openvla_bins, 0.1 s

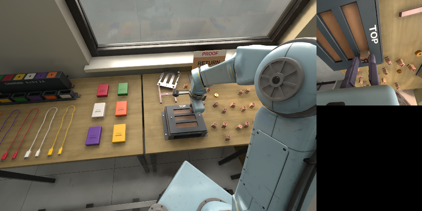R 172 2 653, 1 56 83, -9 -82 56, 25. Base. Camera 628, 0 -57 -82

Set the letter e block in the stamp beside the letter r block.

131 124 123 128 122 119 88 128 128 128
